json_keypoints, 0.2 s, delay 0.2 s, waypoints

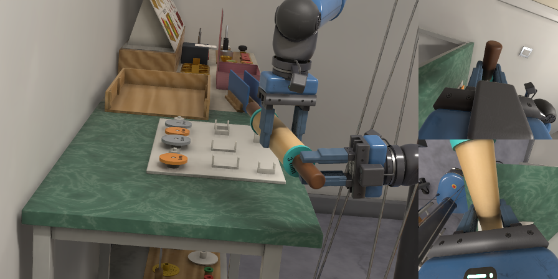R 501 125 149, -2 -7 -100, 96 -29 0, 50. L 537 254 140, 90 -43 -8, 12 4 99, 27. Base. Camera 1241 1092 476, -50 -82 -27, -86 50 9
{"right": {"points": [504.1, 132.9, 268.3, 467.9, 134.9, 148.8, 534.5, 114.7, 148.5]}, "left": {"points": [429.5, 306.0, 150.2, 539.9, 255.0, 163.5, 534.4, 252.9, 116.6]}, "base": [0.0, 0.0, 0.000]}

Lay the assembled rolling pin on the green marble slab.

{"right": {"points": [503.8, 131.5, 268.5, 472.7, 132.6, 148.8, 529.9, 115.5, 148.6]}, "left": {"points": [429.3, 306.1, 150.4, 541.4, 255.8, 178.2, 532.3, 251.6, 102.7]}, "base": [0.2, 0.2, 0.000]}
